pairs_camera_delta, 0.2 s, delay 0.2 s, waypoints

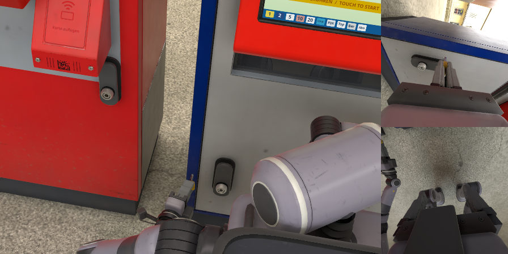R 267 160 1414, -6 70 71, 98 16 -7, 94. L -7 172 1759, 35 -61 71, 7 -74 -67, 9. Camera 1750, 6 -70 -71

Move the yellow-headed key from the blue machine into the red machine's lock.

R: position x=+0 y=+0 z=+0 | L: position x=-105 y=-85 z=-70 rotation rx=-0.7 ry=+0.2 rz=-0.5 grip=-9
